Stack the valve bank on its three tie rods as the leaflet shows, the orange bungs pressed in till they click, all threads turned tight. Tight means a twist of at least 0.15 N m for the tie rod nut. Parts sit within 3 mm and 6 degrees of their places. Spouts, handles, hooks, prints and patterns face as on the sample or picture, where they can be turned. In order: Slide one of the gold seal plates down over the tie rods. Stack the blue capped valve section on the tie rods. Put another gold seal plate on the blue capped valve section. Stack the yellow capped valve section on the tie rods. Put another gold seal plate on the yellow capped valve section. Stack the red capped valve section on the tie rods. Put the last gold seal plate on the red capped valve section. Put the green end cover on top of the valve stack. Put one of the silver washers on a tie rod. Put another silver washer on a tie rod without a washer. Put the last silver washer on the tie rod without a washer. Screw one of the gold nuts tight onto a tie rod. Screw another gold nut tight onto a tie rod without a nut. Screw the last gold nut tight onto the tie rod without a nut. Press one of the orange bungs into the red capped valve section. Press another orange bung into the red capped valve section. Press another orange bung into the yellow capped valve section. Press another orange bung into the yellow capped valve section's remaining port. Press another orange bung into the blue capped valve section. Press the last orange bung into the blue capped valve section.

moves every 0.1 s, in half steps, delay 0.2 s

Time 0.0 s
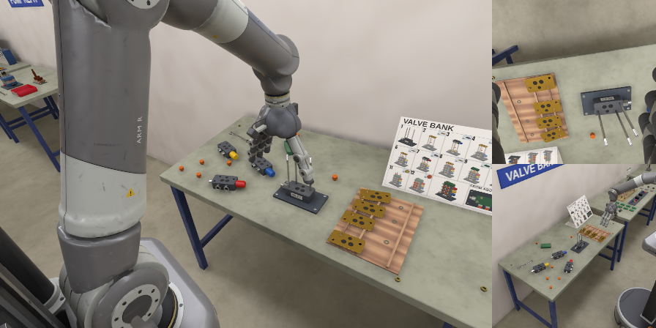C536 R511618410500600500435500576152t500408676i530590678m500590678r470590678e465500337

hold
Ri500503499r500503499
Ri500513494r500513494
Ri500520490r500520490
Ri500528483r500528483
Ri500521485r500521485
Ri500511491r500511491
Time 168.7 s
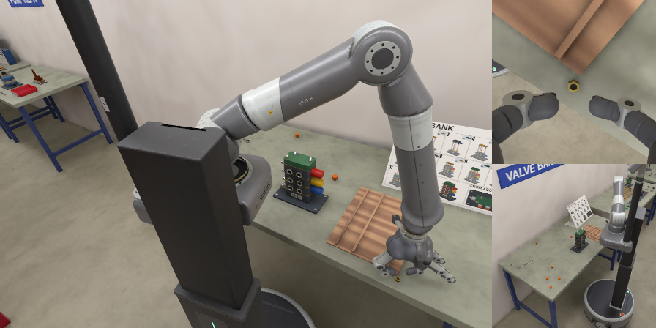C536 R592707377500600500600500495028t500473658i530625657m500525660r470624657e558546392

R500526500t500504500m500495500
R500512500500502500500m500495500
Rt500503500m500495500
Rt500503500m500495500
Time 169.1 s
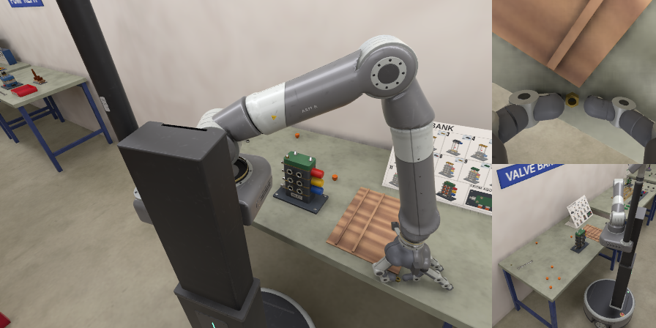C536 R592715377500600500600500492017t500479658i530625657m500519660r470624657e561553391

Rt500504500m500495500
Rt500504500m500495500
Rt500500499m500499499
Rt500501498i500497503m500496497r500497503
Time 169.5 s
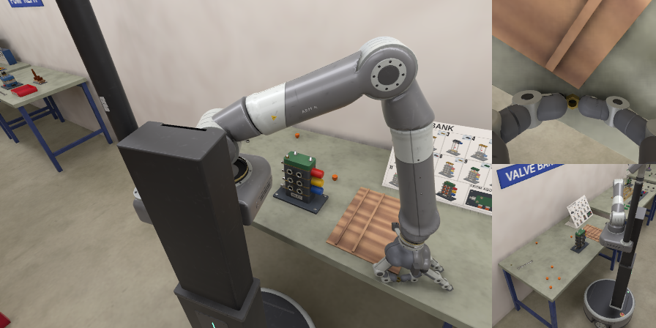C536 R592715377500600500600500491008t500482658i530625657m500514661r470624657e561553391

Ri500493506r500493506
Rt500503499i500493506m500495498r500493506
Rt500503499i500492506r500493506
R498500500i500492506r500493505
R498494500i500493505r500495504
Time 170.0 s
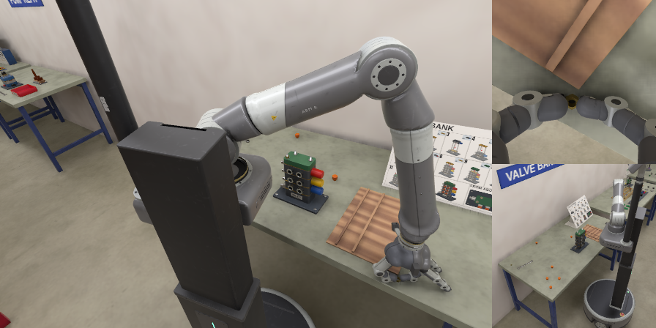C536 R592715377500600500600500491007t500482657i530620661m500512659r470620661e561553391

R498482502t500503499i500492505r500497502
R498464504i500493504m500495498r500496503
R496446508500496500500t500504498i500493504m500494497r500496503
R484424524500482500500t500505498i500494504m500493497r500494504
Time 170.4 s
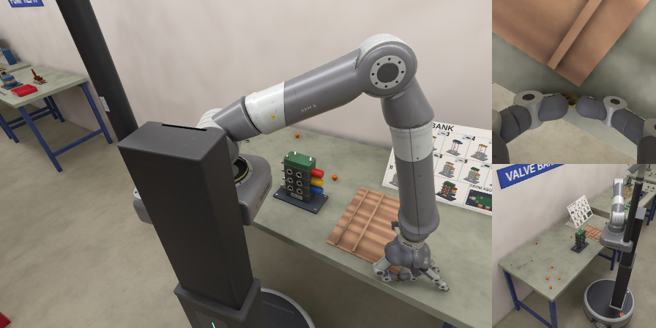C536 R592713377500600500600499491006t500482658i530612667m500512660r470614666e560551391

R473406544500466502500i500494504m500492496r500495503
R463406563500446502500i500493504r500495503
R457416573500430500500i500492504r500494503
R453424579500422502500r500494504
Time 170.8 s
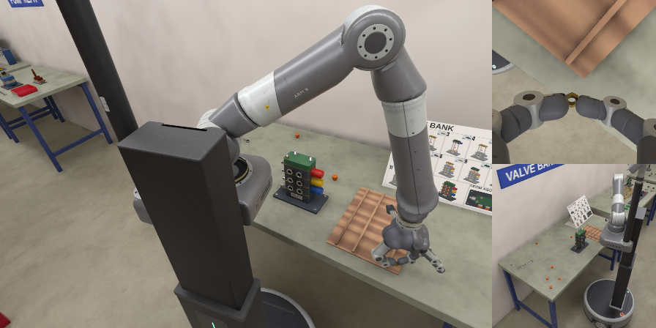C536 R589697382501600500600499505006t500483658i530604672m500512660r470608670e553537395

R451430583500422502500i500495502r500494503
R451436587500422502500
R449440587500420502500
R448444589500420502500r500497501
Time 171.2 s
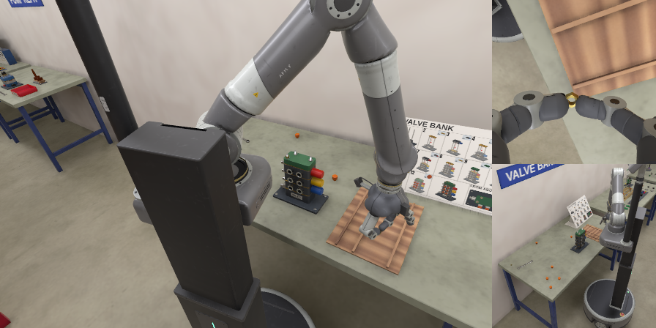C536 R579680399501600500582499558006t500482658i530596675m500512660r470602673e539520402

R448448591500422502500r500496502
R448450591500422502500
R448452591500422500500
R446454593500422500500
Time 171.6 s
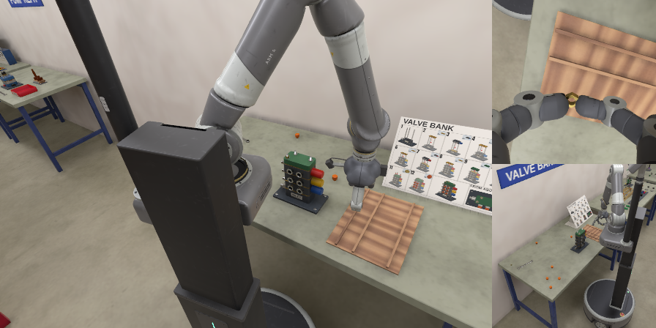C536 R567667419501600500534500594006t500482658i530595676m500512660r470598675e525509409

R444458595500422502500
R446462597500422502500
R446464597500422502500
R444466597500422502500
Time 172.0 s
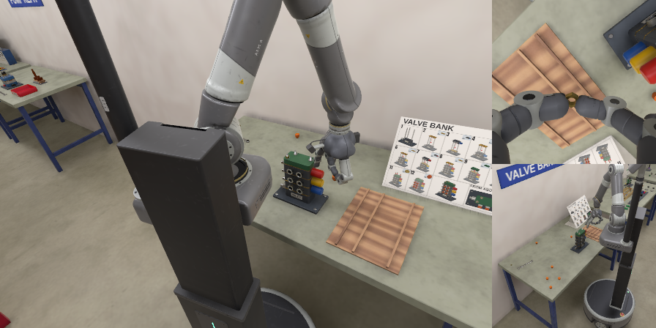C536 R555656440501600500474501596006t500482658i530595676m500512660r470596676e512502413

R444472599502422502500
R444478601502422502500
R444486603500428502500e510508522
R444504599500444502500e527518536
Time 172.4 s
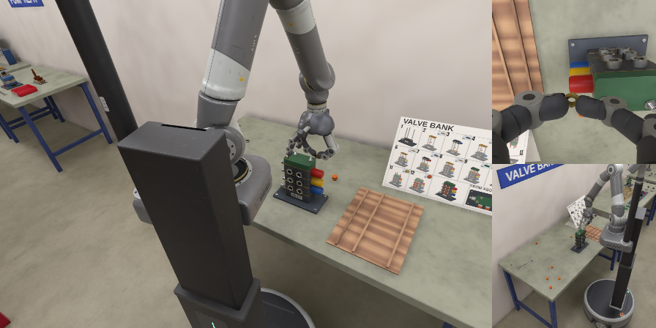C536 R542649461501600500423501564006t500482658i530595676m500512660r470596676e505500416

R449522587502462500500e533522547
R467532557502480500500
R486530524502494502500
R498518504
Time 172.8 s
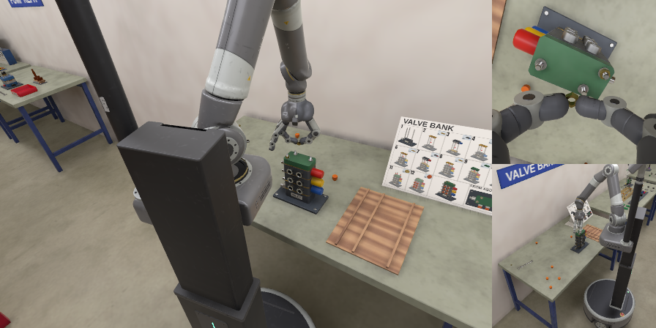C536 R530649482501600499403501524006t500482658i530595676m500512660r470596676e510503424

hold
hold
hold
R500518502
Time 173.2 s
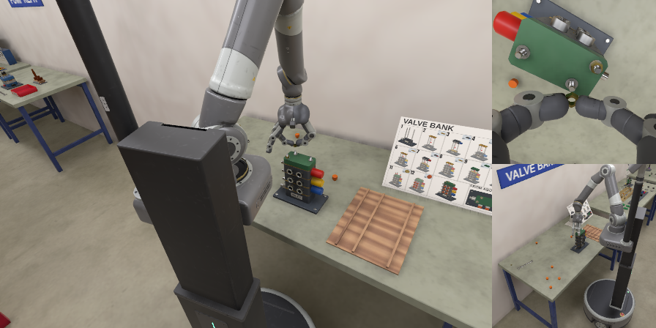C536 R529654485500600500402500522006t500482658i530595676m500512660r470596676e513506428

R500532502
R500530502
R500520500
R500512498
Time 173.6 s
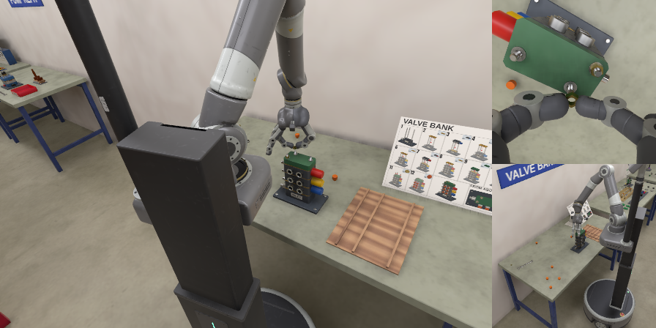C536 R528657486500600500402500522006t500482658i530595676m500512660r470596676e515507430

R500512498500506498500
R500508500500544500500
R500502502500586500500
R500498502500604500500
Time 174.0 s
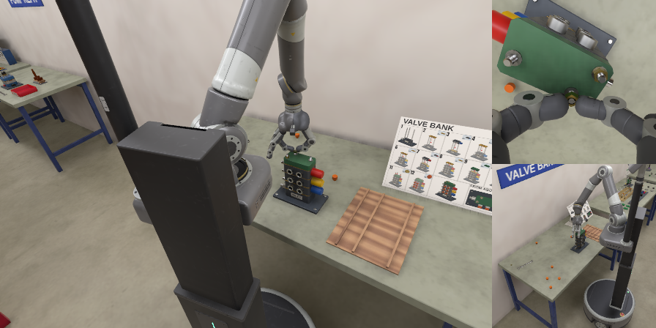C536 R529661485500600500403500524006t500482658i530595676m500511660r470596676e517509433

R500498502500606500500
R500498502500606500500
R500498500500606500500
R500500500502606500500t500506496m500493497r500499500
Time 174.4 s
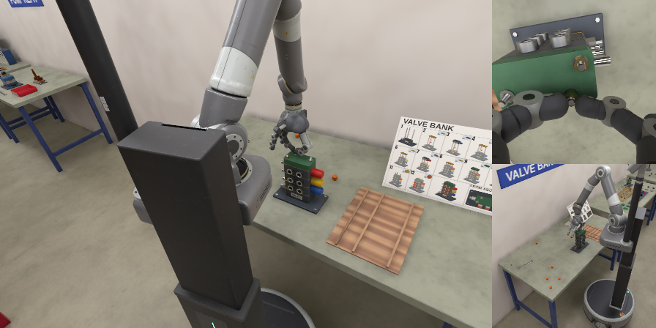C536 R529661486500600500444500583006t500482659i530595676m500511660r470596676e512508437

R500500500500598500500
R500498500500560500500
hold
hold
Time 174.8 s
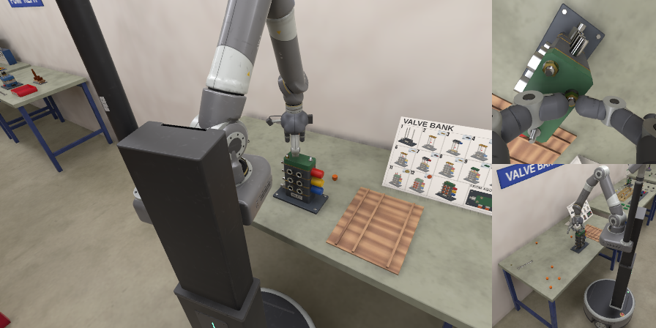C536 R529661486500600500520500598006t500482658i530595676m500511660r470595676e506507441

hold
Rt500503498m500496498
R500498504500500500500t500500501m500499500
R502494512500502500500t500498500m500502500
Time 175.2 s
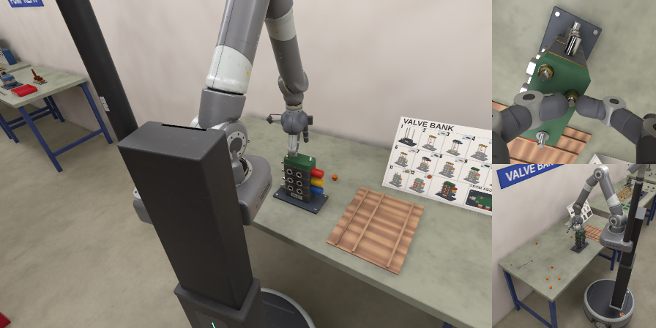C536 R529661486500600500528500596006t500482658i530595676m500511661r470594676e505507442

R506488522500504500500t500497500m500504500
R510488528500506500500t500497498m500505500
R513490532500506498500t500496497i500509496m500510500r500509496
R515494534500504498500t500491497i500519490m500516500r500519490
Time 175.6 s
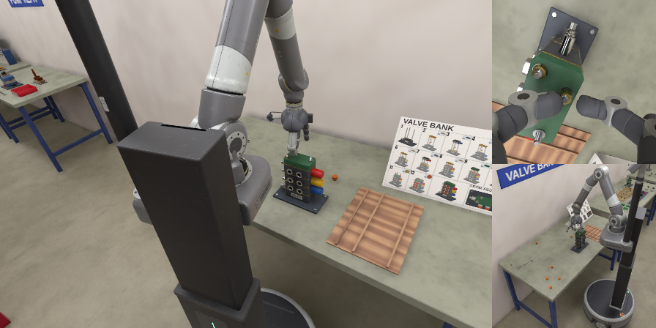C536 R530660488500600500531500595015t500475662i530595676m500513660r470594676e505507442

R515498536500504500500t500488501i500520488m500522506r500520489
R515498536502506500500t500483511i500516489m500521515r500515490
R513500534t500474513i500512491m500525515r500509493
R501504536502502498500t500470510i500509493m500526510r500509492
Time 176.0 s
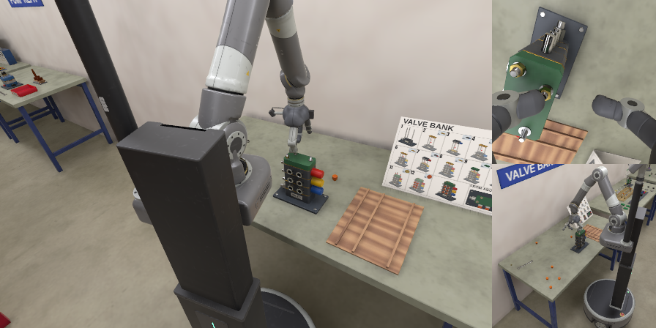C536 R532659494500600499535501594054t500455663i530613666m500532664r470614666e506509445

R491514538t500472506m500524504r500509492
R495514540r500508493
R507502538t500494500i500501499r500505496
R522498522502500500500t500501500i500501499r500504496
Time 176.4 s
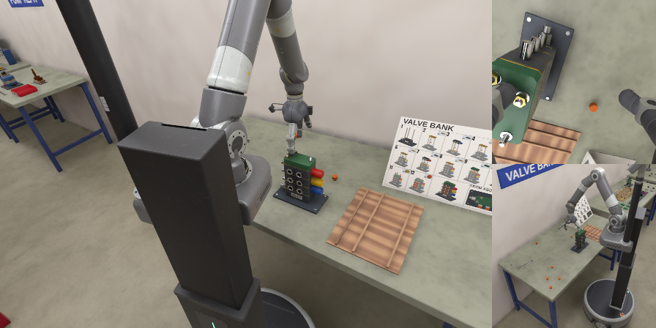C536 R532659502500600499537501593118t500422675i530623658m500563678r470620661e506511449

R536498509t500506500r500501499
R542500489t500509501r500501499
R543504469t500511502
R531506455t500511502
